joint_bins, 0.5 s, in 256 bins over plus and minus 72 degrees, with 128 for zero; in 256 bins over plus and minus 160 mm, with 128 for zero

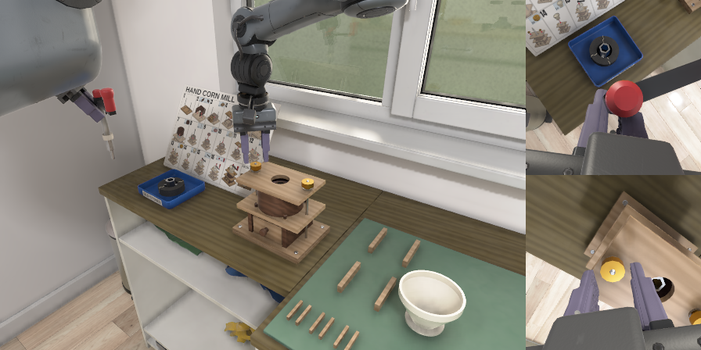R joints 81 38 -103 100 -73 -11 127, 451 -191 975, 0 0 -100, 41 -91 0, 36. L joints 79 71 -100 115 -41 3 65, 453 239 1044, 23 -52 -82, -91 -42 0, 15. Torso joints 640. Base. Camera -299 -462 1366, 83 28 -49, 30 -95 -3

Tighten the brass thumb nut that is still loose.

138 134 119 136 132 133 32 97 125 128 132 128 127 128 128 0 127 128 128 128
